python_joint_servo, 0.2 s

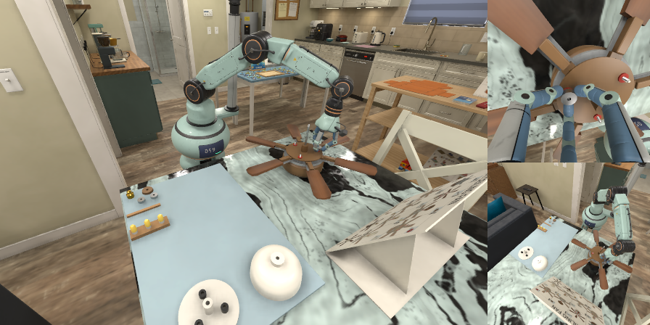R joints -32 45 63 -8 73 168, 509 307 101, -7 -13 -99, -67 -73 14, 22, tips 0 -19 146, 16 9 147, -17 10 147. Torso joints 282. Base. Camera 1032 -368 574, -71 42 -57, 51 86 0
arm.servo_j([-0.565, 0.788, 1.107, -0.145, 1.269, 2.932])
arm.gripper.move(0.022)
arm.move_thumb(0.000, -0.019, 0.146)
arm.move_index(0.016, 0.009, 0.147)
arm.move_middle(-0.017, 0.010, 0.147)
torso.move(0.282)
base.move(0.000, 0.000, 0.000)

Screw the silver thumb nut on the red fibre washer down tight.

arm.servo_j([-0.567, 0.796, 1.091, -0.150, 1.287, 2.881])
arm.gripper.move(0.028)
arm.move_thumb(0.000, -0.022, 0.146)
arm.move_index(0.020, 0.011, 0.147)
arm.move_middle(-0.021, 0.011, 0.147)
